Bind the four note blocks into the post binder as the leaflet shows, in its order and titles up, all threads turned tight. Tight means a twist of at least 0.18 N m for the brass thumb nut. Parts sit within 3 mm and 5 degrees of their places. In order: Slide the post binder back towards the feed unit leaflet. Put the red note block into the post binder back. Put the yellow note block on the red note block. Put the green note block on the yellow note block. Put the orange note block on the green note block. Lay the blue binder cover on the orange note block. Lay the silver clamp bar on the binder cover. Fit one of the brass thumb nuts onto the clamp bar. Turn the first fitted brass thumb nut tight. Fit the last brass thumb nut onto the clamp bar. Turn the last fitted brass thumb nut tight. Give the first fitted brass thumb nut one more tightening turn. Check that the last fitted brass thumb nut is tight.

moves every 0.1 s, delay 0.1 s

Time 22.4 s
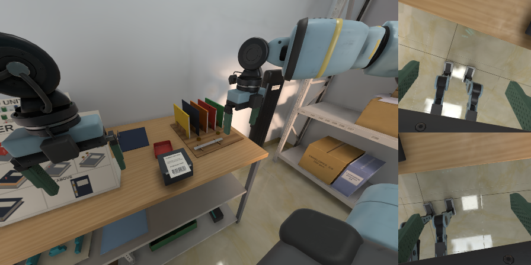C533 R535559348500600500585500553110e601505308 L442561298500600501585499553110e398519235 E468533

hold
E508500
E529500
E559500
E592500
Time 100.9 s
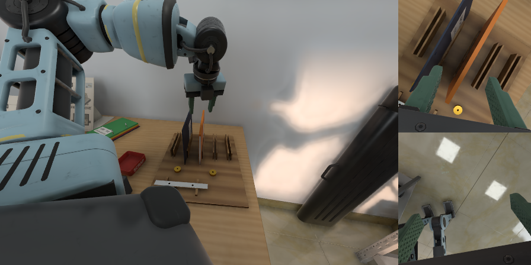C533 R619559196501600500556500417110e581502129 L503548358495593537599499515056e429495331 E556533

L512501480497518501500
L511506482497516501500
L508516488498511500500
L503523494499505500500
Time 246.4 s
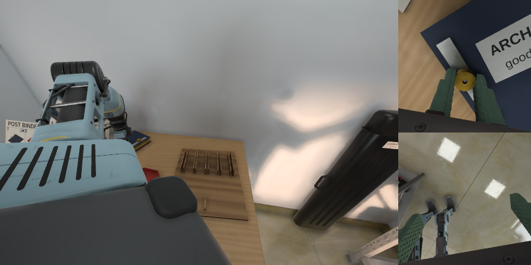C533 R627560202501600500556500417110e585501137 L397624401500600502490498600023e420521343 E556533

L500501499499552500500
L500501499499551500500
L499501500499551500500
L499501500499548500500e491504496
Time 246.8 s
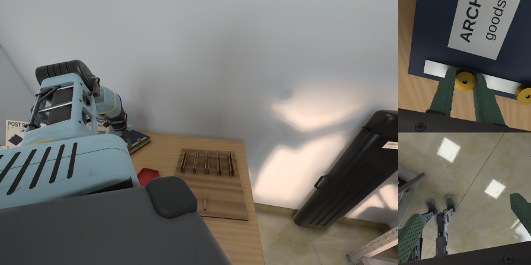C533 R627561202501600500556500417110e585502137 L397624401500600502564498577023e414522340 E556533

L500501500499530500500
hold
hold
hold
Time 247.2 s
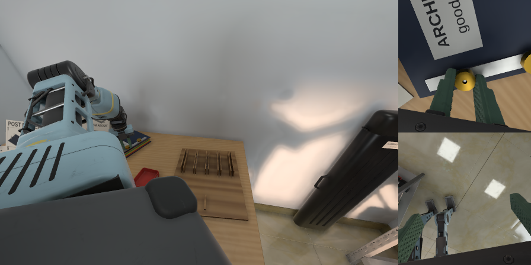C533 R627560202501600500556500417110e585502137 L397624400500600502587499549023e413522340 E556533

L500501500500500500515
hold
hold
hold
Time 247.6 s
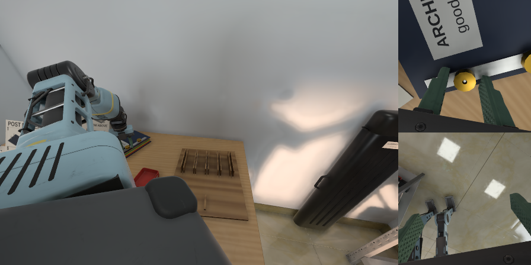C533 R627560202501600500556500417110e585502137 L397624400501600502587499549038e413522340 E556533

L500499500500488500500
L500499500500467500500
L500499500500453500500
L500500501500448500500
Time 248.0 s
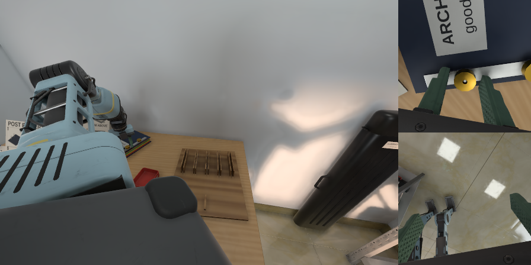C533 R627560202501600500556500417110e585501137 L397624400500600502567499574038e415522341 E556533

L501500501500448500500
L501500500500448500500e515498507
L500500500500448500500
L500500500501449500500
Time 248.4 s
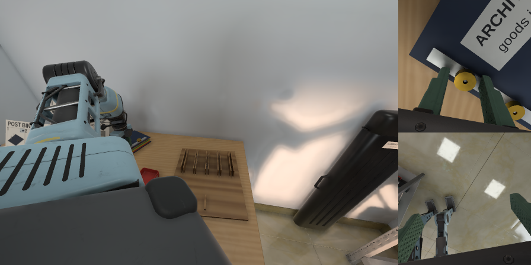C533 R627560202501600500556500417110e585502137 L397624400500600501504499600038e420521343 E556533

L500500500501449500500
L500500500500448500500
L500500501500449500500e516503507
L500500501500449500500
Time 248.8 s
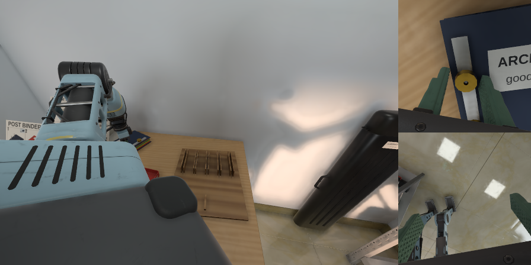C533 R627561202501600500556500417110e585502137 L397624400500600501432499573038e425521346 E556533

L500500500500448500500
L500500500500448500500
L500500499500449500500
L500499500501449500500e516504506
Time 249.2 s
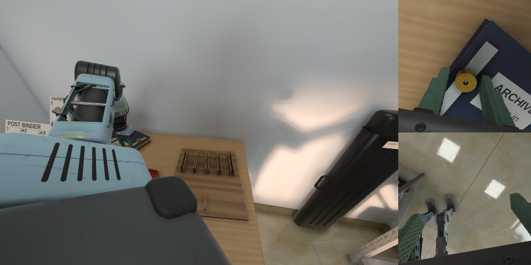C533 R627560202501600500556500417110e585501137 L397624401501600501400500504038e431523349 E556533

L499500500500448500500
L500500500500448500500
L500500500500449500500
L500500499500449500500
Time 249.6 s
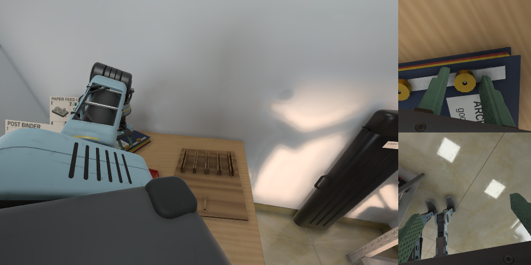C533 R627560201501600500556500417110e585501137 L397623401501600502433502425038e439525351 E556533

L500500499500460500500
L500500500500481500500
hold
L500500500500500500500
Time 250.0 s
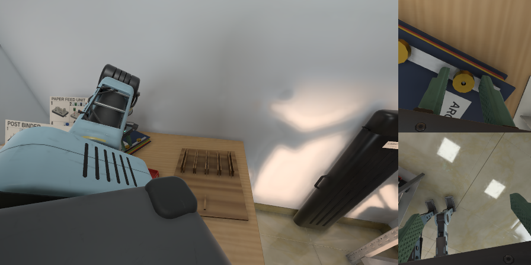C533 R627560201501600500556500417110e585501137 L397623400501600502473502404038e441526352 E556533

hold
L500500500500500500462
hold
L500500500
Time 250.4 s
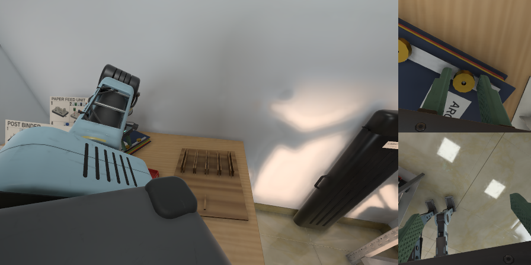C533 R627560201501600500556500417110e585501137 L397623400501600502474502403024e441526352 E556533

hold
L500500500500512500500e501500500
L500500499500533500500
L500500499500547500500
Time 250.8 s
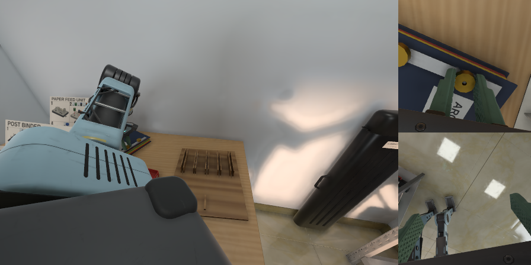C533 R627560201501600500556500417110e585501137 L397624400501600502452502412023e440526352 E556533

L500500499500551500500
L499501499500552500500
L499501499500552500500e488496496
L499501500500552500500
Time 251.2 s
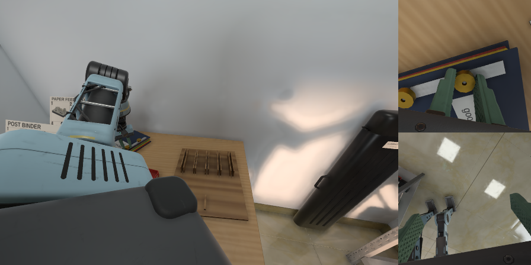C533 R627560202501600500556500417110e585502137 L397624400501600502404501471023e434523350 E556533

L499501500500551500500
L499501500500552500500
L499501500500552500500
L499501500500552500500
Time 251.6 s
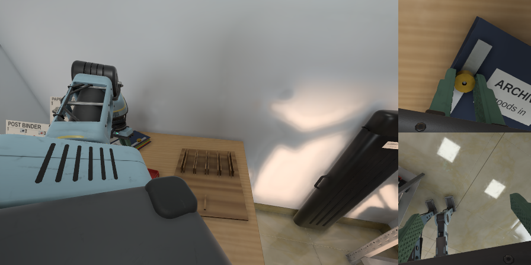C533 R627561202500600500556500417110e585502137 L397624400501600502412500547023e428522347 E556533

L499501500500552500500e489499495
L499501500500547500500
L499501500500537500500
L500501500500525500500
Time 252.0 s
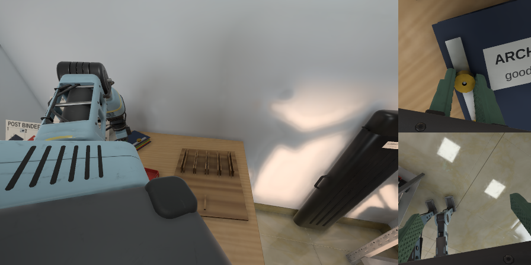C533 R627560202500600500556500417110e585502137 L396624400501600502460499592023e423521345 E556533

hold
hold
L500501500
L500501500499501500500
hold
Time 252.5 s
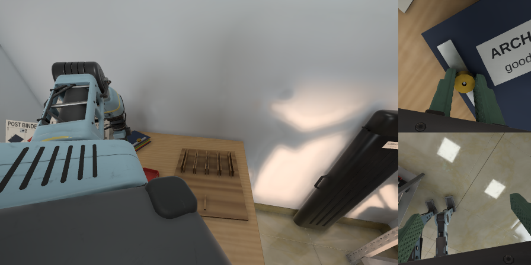C533 R627560202501600500556500417110e585502137 L396624400501600502469499595024e422521345 E556533

L500501500500501500500
hold
hold
L500501500500501500514
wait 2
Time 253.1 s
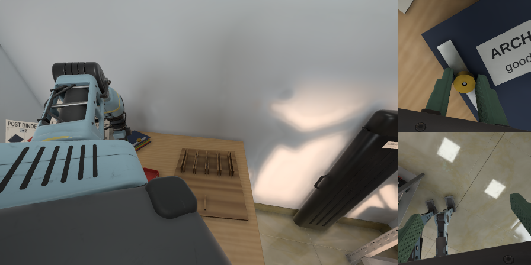C533 R627560202501600500556500417110e585501137 L396624400501600501469499595038e422521345 E556533

hold
L500492500
L500480501500499500500
L505478508500496500500
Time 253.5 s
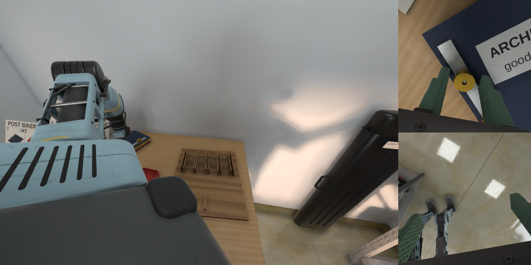C533 R627560202501600500556500417110e585501137 L396620400501600501469499595038e423519344 E556533

L512486519499491501500
L518495528499487501500
L520499532499486501500
L518502528499487500500
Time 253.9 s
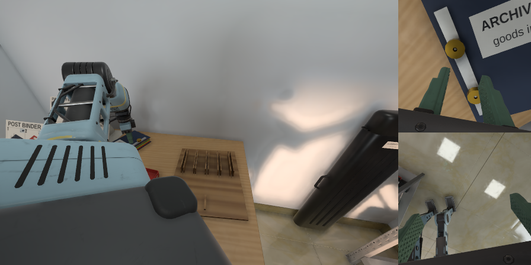C533 R627560202501600500556500417110e585501137 L402616409500600500456500590038e426521346 E556533

L513504521500490500500
L508505513500494500500
hold
hold
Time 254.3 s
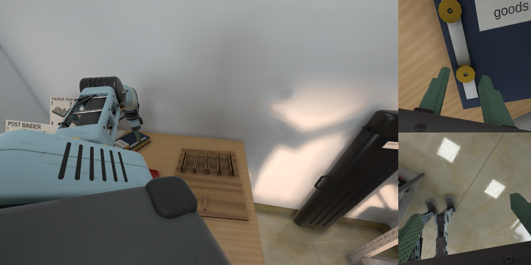C533 R627560202501600500556500417110e585501137 L407618417500600499444501583038e429532351 E556533

L500500500501500500500
hold
hold
L500506501
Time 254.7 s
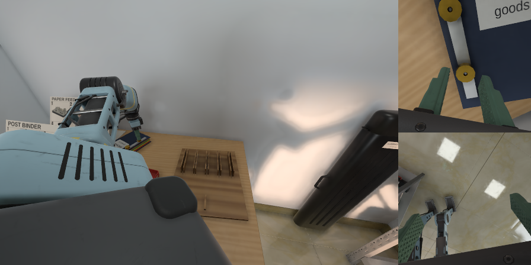C533 R627560202501600500556500417110e585501137 L407618417500600500444500583038e429531351 E556533

L500512501
L499514501
L499511501
L500506500
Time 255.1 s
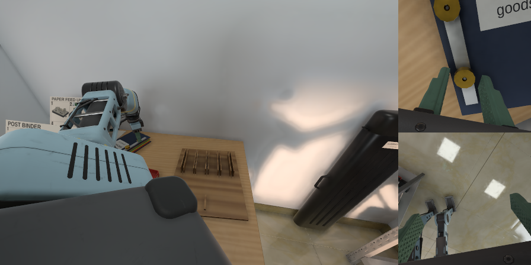C533 R627560202501600500556500417110e585501137 L407622418500600500444500583038e429534351 E556533

hold
hold
hold
L500500500500500500462
hold
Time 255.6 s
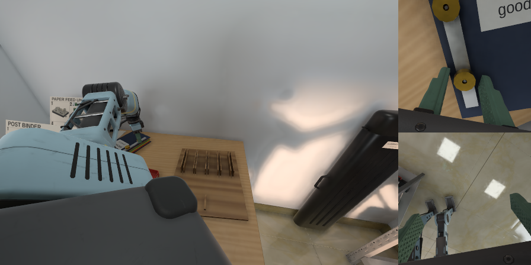C533 R627560202501600500556500417110e585501137 L407623418500600500444500583038e429535351 E556533

hold
hold
L500500500500501500500
L500500500500504500500
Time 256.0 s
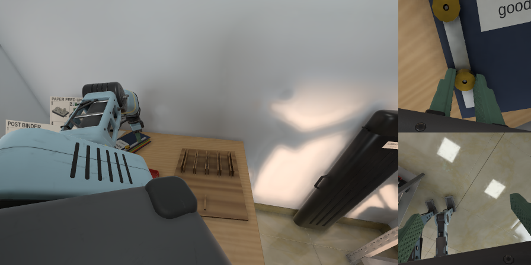C533 R627560202501600500556500417110e585502137 L407623418500600500444500583023e429535351 E556533

L500500500500509500500
L500501500500517499500
L500501500500522499500e499501500
L500501500500516500500
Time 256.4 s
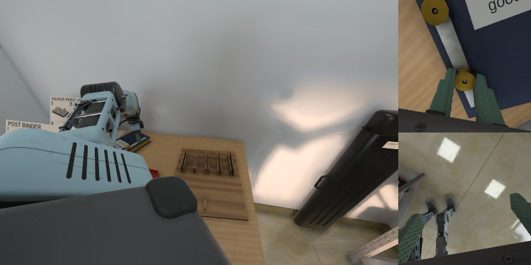C533 R627560202501600500556500417110e585502137 L407623418500600500464500593023e428535351 E556533

hold
hold
L500501500500510500500
L500501500500517500500
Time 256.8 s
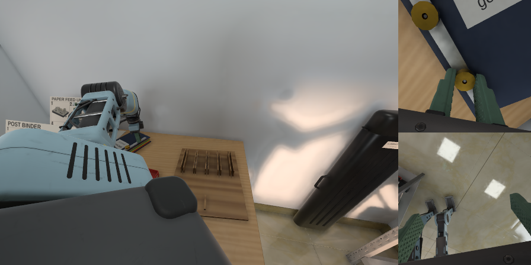C533 R627560202501600500556500417110e585501137 L407623418500600500470500596023e428535351 E556533

L500501500500513500500
hold
hold
L500501500499508499500
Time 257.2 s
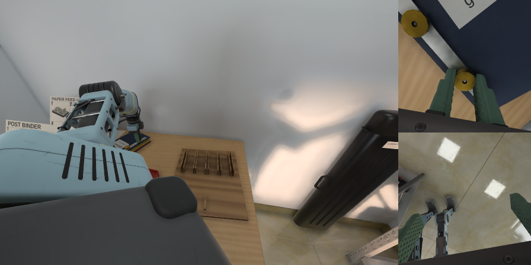C533 R627560202501600500556500417110e585501137 L407623418499600501485499599023e427535351 E556533

L500501500499515499500
L500501500500511500500
L500501500500505500500
hold
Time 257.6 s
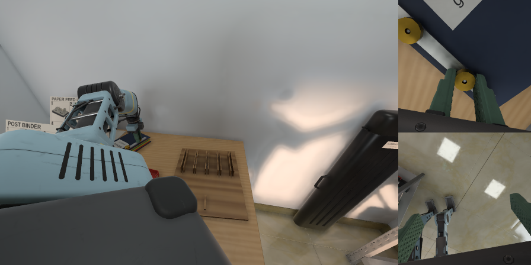C533 R627560202501600500556500417110e585501137 L407623418500600500498500600023e426535350 E556533

hold
L500501501500501500515
hold
hold
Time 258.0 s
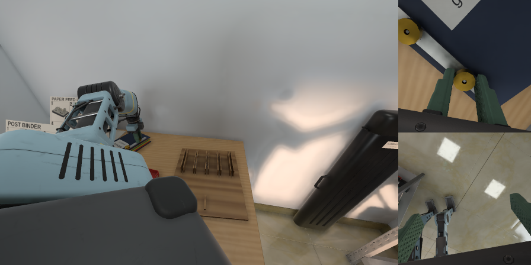C533 R627560202501600500556500417110e585501137 L407623418500600500499500600034e426535350 E556533

hold
L500497499
L500486499500499500500
L498476497500498500500
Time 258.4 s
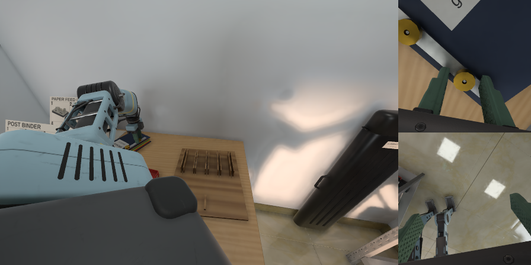C533 R627560201501600500556500417110e585501137 L407621417500600500499500600038e426534350 E556533

L492480487500493500500
L485491475500488500500
L481498469500485500500
L481500469500484500500
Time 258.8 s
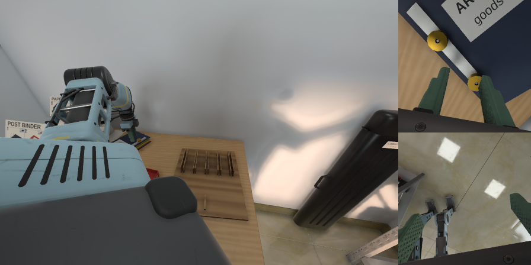C533 R627560202501600500556500417110e585501137 L401616409500600501483499599038e425522346 E556533

L484503475500487500500
L489505483500491500500e500493497
L495504491
L499501497499499500500
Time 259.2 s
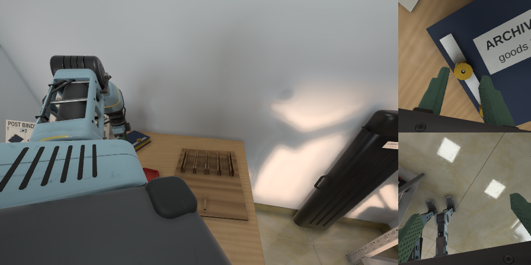C533 R627560202501600500556500417110e585501137 L397618401500600501469499595038e424517344 E556533

hold
hold
L500507501
L501514501
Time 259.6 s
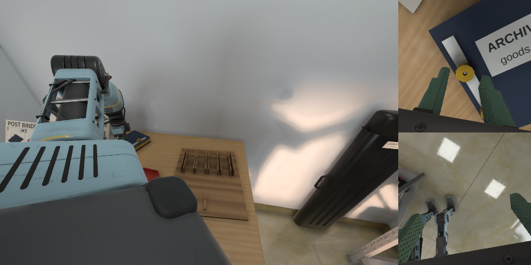C533 R627560202501600500556500417110e585501137 L397619401500600500469500595038e424518344 E556533

L501515501
L500511500
L500506500
hold
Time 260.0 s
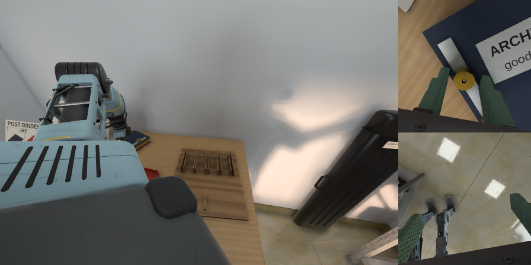C533 R627560202501600500556500417110e585501137 L397623400500600500469500595038e423521345 E556533

hold
hold
L500500500500500500462
hold
hold
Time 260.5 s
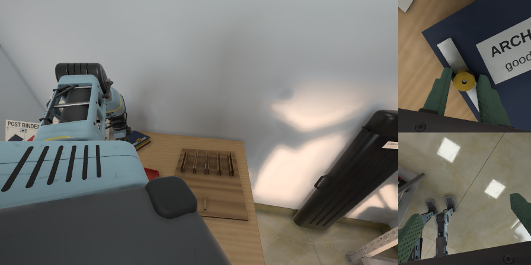C533 R627560202501600500556500417110e585501137 L397624401500600500469500595024e423522345 E556533

hold
L500500501500502500500
L500500501500506500500
L500500501500513500500
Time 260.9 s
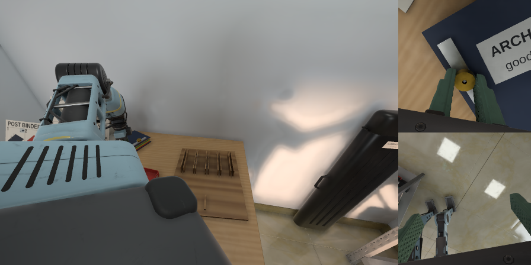C533 R627560202501600500556500417110e585501137 L397624401500600500471500596024e423522345 E556533

L499501500500522500500
L499501500500521500500
L500501501500511500500
hold
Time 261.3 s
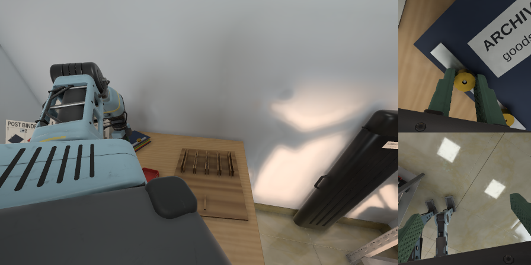C533 R627560202501600500556500417110e585501137 L397624401500600500495500600025e421522344 E556533

hold
L500501501500501500513
hold
hold
hold
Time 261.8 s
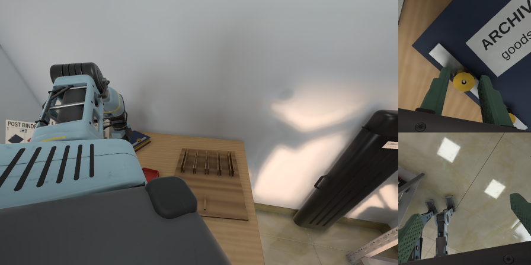C533 R627560202501600500556500417110e585501137 L397624401500600500496500600038e421522344 E556533

L500499499500489500500
L500499499501469500500
L500499500501467500500
L500500500500483500500
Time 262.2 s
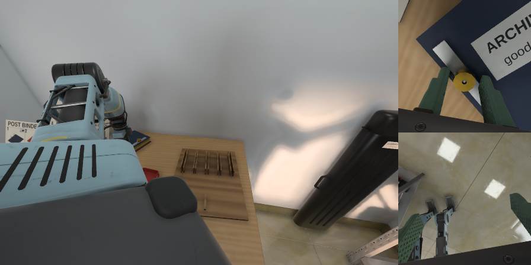C533 R627560202501600500556500417110e585501137 L397624401500600501469500595038e423521345 E556533

hold
hold
hold
L500500500500500500462
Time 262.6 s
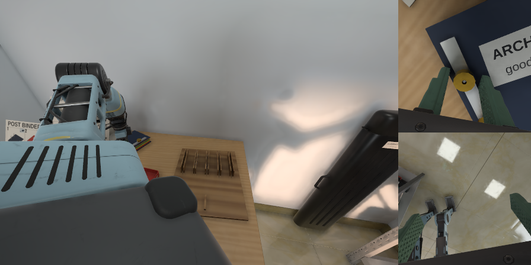C533 R627560202501600500556500417110e585501137 L397624401500600500461500592038e423522345 E556533

hold
hold
hold
L500500500500506500500
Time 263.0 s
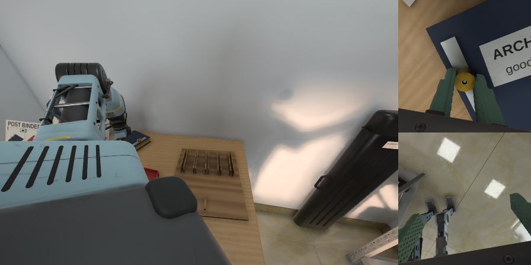C533 R627560202501600500556500417110e585501137 L397624401500600500461500592023e423522345 E556533

L500501500500516500500e500500500
L500501500500518500500
hold
hold
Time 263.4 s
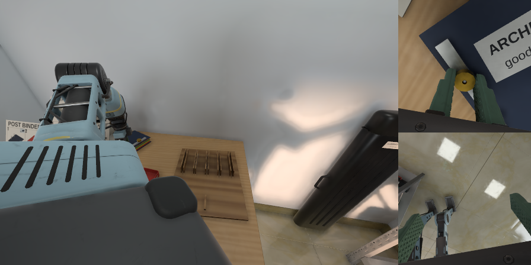C533 R627561202501600500556500417110e585502137 L397624401500600500478500597023e423522345 E556533

L500501500500502500500
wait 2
L500502500499502500521
L500500500
L500489500
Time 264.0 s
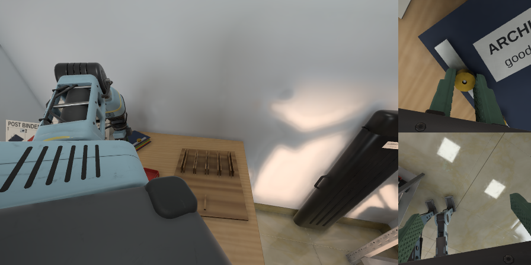C533 R627561202501600500556500417110e585502137 L397624401500600500479500598023e423522345 E556533

L502476500
L510464499
L519464493500501500500
L529469491
